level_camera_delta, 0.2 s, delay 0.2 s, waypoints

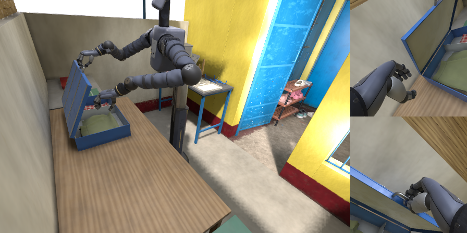R -587 349 1136, -41 88 -26, -74 -48 -48, 0, tips 16 40 124, 22 53 124, 4 55 124, -12 56 121, -27 54 109. L -358 475 838, -30 95 0, 95 30 2, 40, tips 15 -20 124, 21 -74 126, 4 -74 126, -13 -75 122, -28 -77 110. Base. Camera 806, 4 52 85, 100 -7 0

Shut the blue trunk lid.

R550520530503500496500t503528486i498488494m500496498r501496498l500500500 L504499502500500501501t500500500i500501500m500501500r500500500l500500500 B500500500
